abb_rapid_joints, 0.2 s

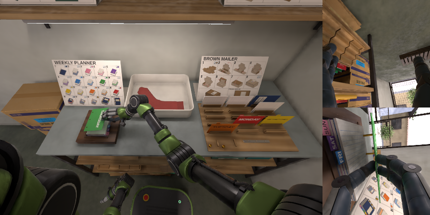R joints -41 34 68 36 -83 -60, 471 365 900, -23 96 -17, -1 17 99, 0, tips 0 -6 145, 12 7 146, -12 7 146. L joints 2 -22 69 -42 -88 -1, 159 366 460, 9 49 -87, -89 44 16, 126, tips 0 75 145, 12 -74 147, -12 -74 147. Torso joints 524. Base. Head 6 53. Camera 107 9 1522, 60 6 -80, 10 -100 0
T_ROB_R: MoveAbsJ [-41.0,34.0,67.5,36.0,-83.0,-59.9], vmax, fine, tool0;
T_ROB_R: g_MoveTo 0.0;
T_ROB_R: Set_thumb [0.0,-5.9,144.8];
T_ROB_R: Set_index [11.5,6.6,145.7];
T_ROB_R: Set_middle [-11.5,6.6,146.0];
T_ROB_L: MoveAbsJ [1.6,-21.7,68.7,-42.2,-88.2,-1.3], vmax, fine, tool0;
T_ROB_L: g_MoveTo 126.1;
T_ROB_L: Set_thumb [0.0,75.2,145.4];
T_ROB_L: Set_index [11.5,-74.1,146.5];
T_ROB_L: Set_middle [-11.5,-74.1,146.5];
Set_torso [524.2];
Set_base [0.0,0.0,0.0];
Set_head [5.6,52.7];

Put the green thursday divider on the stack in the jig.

T_ROB_R: MoveAbsJ [-41.4,34.4,65.5,34.1,-82.8,-59.9], vmax, fine, tool0;
T_ROB_R: g_MoveTo 0.3;
T_ROB_R: Set_thumb [0.0,14.8,133.4];
T_ROB_R: Set_index [11.5,-10.5,136.8];
T_ROB_R: Set_middle [-11.5,-11.6,136.5];
Set_base [0.1,0.1,0.0];
Set_head [5.6,52.6];
